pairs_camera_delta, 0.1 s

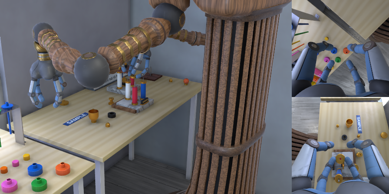R -77 -135 2086, -35 92 -18, -30 7 95, 61, tips 0 -42 179, 42 0 179, -3 39 179, -39 3 179. L -400 15 1574, -2 93 37, 63 -28 72, 69, tips 0 45 179, 44 0 179, 0 -44 179, -44 0 179. Base. Camera 874, 2 -93 -37

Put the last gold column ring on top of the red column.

R: position x=+8 y=+12 z=+1 rotation rx=-0.2 ry=-0.6 rz=-0.8 grip=-16 thumb thumb_x=+0 thumb_y=+0 thumb_z=+0 index index_x=+0 index_y=+0 index_z=+0 middle middle_x=-6 middle_y=-7 middle_z=-3 ring ring_x=+7 ring_y=+6 ring_z=-3 | L: position x=+0 y=+0 z=+0 rotation rx=-0.1 ry=+0.0 rz=+0.1 grip=+1 thumb thumb_x=+0 thumb_y=+1 thumb_z=+0 index index_x=+1 index_y=+0 index_z=+0 middle middle_x=+0 middle_y=-1 middle_z=+0 ring ring_x=+0 ring_y=+0 ring_z=+0 | base forward=+0 left=+0 turn_left=+0.0
